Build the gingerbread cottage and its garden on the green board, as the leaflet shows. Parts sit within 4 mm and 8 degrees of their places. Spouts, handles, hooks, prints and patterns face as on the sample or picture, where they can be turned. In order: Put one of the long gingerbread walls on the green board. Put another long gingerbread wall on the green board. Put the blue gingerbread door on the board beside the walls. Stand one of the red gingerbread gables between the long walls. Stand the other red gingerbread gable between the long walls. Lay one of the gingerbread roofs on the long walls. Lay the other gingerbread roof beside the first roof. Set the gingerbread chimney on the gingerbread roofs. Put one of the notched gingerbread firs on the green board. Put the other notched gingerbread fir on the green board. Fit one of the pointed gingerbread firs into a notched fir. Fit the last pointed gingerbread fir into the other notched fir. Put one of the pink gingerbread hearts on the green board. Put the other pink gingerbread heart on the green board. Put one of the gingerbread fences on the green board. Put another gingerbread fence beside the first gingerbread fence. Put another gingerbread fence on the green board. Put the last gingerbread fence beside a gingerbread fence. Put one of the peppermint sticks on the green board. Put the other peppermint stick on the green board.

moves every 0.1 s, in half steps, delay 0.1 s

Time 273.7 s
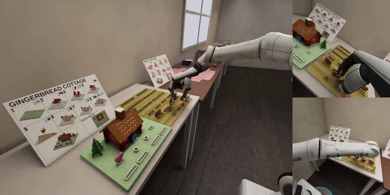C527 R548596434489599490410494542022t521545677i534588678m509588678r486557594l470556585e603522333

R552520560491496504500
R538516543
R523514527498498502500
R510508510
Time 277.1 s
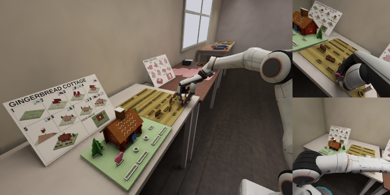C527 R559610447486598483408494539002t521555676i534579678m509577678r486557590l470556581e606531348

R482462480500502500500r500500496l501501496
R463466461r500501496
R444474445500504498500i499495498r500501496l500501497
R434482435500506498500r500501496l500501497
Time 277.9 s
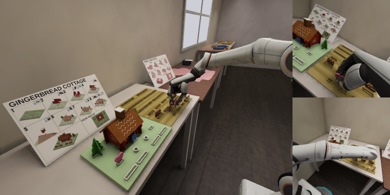C527 R536602424486598484411495545001t521555676i534578678m509577678r486558581l469559573e601520327

R430492428500506500500
R431492430500506500500
R429494430500506500500r500502499
R430496428500506500500
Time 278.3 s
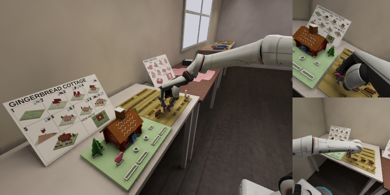C527 R523601411487598484413496548001t521555676i534578678m509577678r485560580l469559572e600517317

R430498428
R431498430500504502500
R440502438500506502500
R448504448
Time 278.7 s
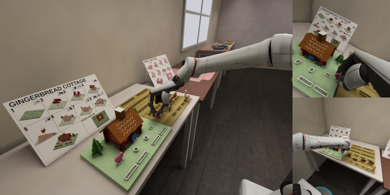C527 R507601395486598485415496552001t521555676i534578678m509577678r486561580l469559572e601516309

R463506463500502500500
R477506475500502500500
R488504487
R497504495
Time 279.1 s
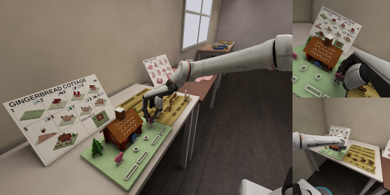C527 R500602388486598485416496554001t521555676i534578678m509577678r486561580l469559572e601515306

hold
hold
hold
R500500498
hold
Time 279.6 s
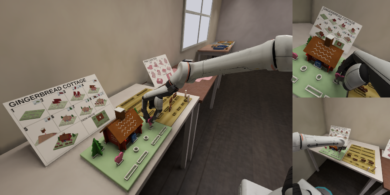C527 R500603388486598485416496553001t521555676i534578678m509577678r486561580l469559572e601515306

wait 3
R502498500
hold
R503498503
hold
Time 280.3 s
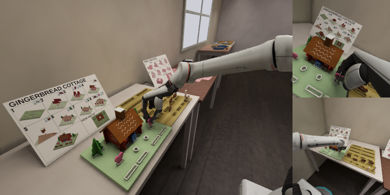C527 R500603388486598485416496553001t521555676i534578678m509577678r486561580l469559572e601515306

hold
hold
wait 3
R502512498500502500500
R503524497
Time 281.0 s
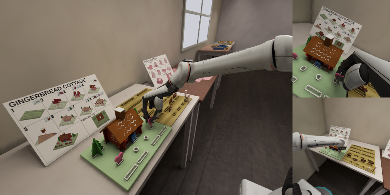C527 R500604388486598485416496554001t521555676i534578678m509577678r486561580l469559572e601515306

R503526497
R502520498
R500514498
R500508498
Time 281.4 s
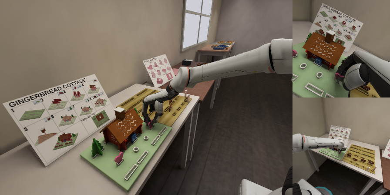C527 R500609388486598485416496554001t521555676i534578678m509577678r486561580l469559572e600515307

R502502500
hold
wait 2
Rt501505499i499498499m500498499
R500498498t500499500i500499500m500499500
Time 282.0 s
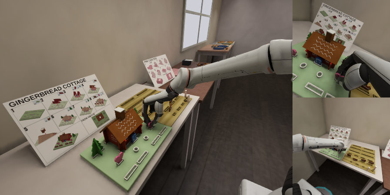C527 R500609388486598485416496554001t521555676i534578678m509577678r486561580l469559572e600515307

Ri500501500m500501500
Rt500499500i500502500m500502500
Rt500499500i500503500m500503500
Rt500497500i500503500m500503500
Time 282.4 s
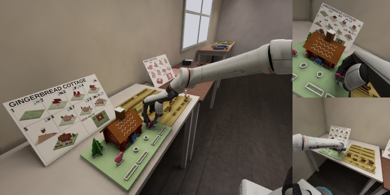C527 R500609388486598485416496554005t521553677i534580678m510579678r486561580l469559572e600515307

Rt500494500i500506500m500507500r500499502l501498504
R502498500r500497509l500498504
Rr500499507l501497505
Rr500499503l501498506
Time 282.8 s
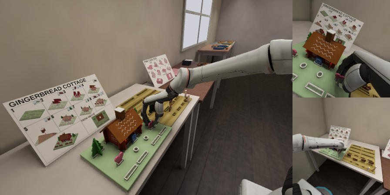C527 R500609388486598485416496554017t521547677i534586678m510586678r486558585l469557576e600515307

R500496500m499500500r500500503l501500505
R500484500l500500504
R502468502r500500503
R509454514504502499500r500500503l500500502
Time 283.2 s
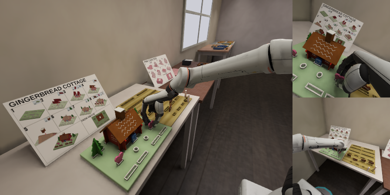C527 R500607388486598485416496554018t521547677i534586678m509586678r486558589l469556582e601515306

R515452534507506497500t500498500i500502500m500502500r500500503l501500502
R522466558510508494500r500499502
R528486578512510492500r500499502
R531498584512512492500
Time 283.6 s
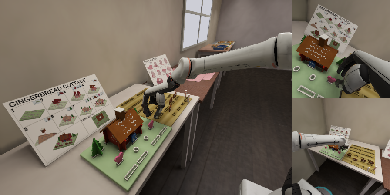C527 R504599398488599491418495558022t521545677i534588678m509588678r486558593l470556584e600516308

R531500584514512493500
R529506574514510493500
R524510560512508492500
R515512542510506494500
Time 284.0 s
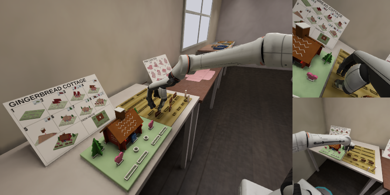C527 R510600416493600501423494564022t521545677i534588678m509588678r486557594l470556584e597517314

R509514524507504497500
R506510510
R503506503
hold
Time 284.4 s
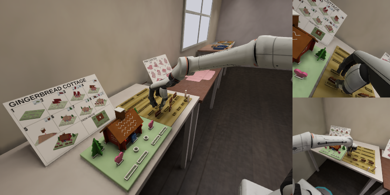C527 R512602421495600504425494565022t521545677i534588678m509588678r486557594l470556584e597517315

R502502498
hold
hold
hold
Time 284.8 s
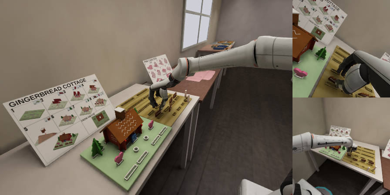C527 R512603421495600504425493565022t521545677i534588678m509588678r486557594l470556584e597517315

hold
R500498498
hold
hold
R500498498
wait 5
R502518498500502500500
R502536498
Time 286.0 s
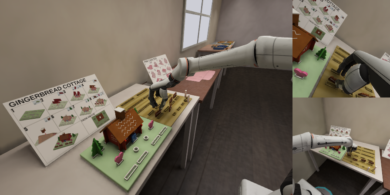C527 R512603421495600505425493565022t521545677i534588678m509588678r486557594l470556584e597517315

R500542498500502500500
R500536498t500503500i500497500m500497500
R500522498t500505500i500495500m500494500
R502510498500500500500t500505500i500495500
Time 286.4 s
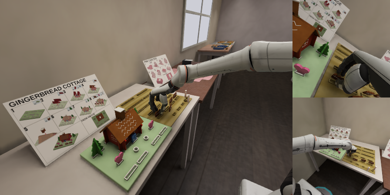C527 R512612421495600504426494566017t521547677i534585678m509585678r486557594l470556584e595518317

Rt500505500i500495500m500494500
Rt500504500i500495500m500494500
R500498500t500504500i500495500m500494500
Rt500505500i500495500m500494500
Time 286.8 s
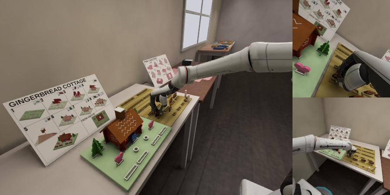C527 R512612421495600504426494566006t521552677i534580678m509579678r486557594l470556584e595518317

Rt500500499i500494500m500499500
Rt500503499i499499500m500498499
R502498498t501507498i499498499m500497498r500500498l500500498
R502482498t501512497i499498498m500495497r500500496l501500496
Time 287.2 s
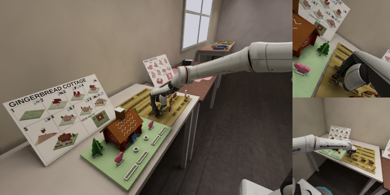C527 R512612421495600504426494566003t521552677i534577679m509577679r486557594l470556584e595518317

R501462496i499496498r500500496
R495444485t501511497i499495498m499494497r500500496l501501496
R489436467500498500500i499494498r500500496l501501496
R479442438498496500500r500501496
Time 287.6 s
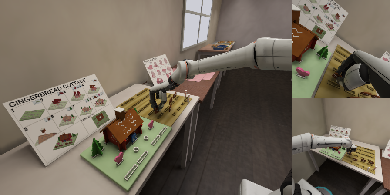C527 R510602417495600504425493566001t521554677i534578678m509577678r486557587l470557579e598517313

R471456414498496502500r500501496l500501497
R466472401498496502500r500501496l500501497
R467480397498496502500
R465490396496494501500r499501497l500501497
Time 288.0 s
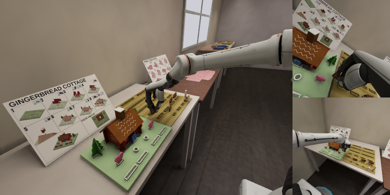C527 R504595397494600503424493564001t521554677i534577678m508577678r486558583l470558575e604515302

R465494396
R465500396496496499500r499502498
R465500396496494501500
R465502398496494501500
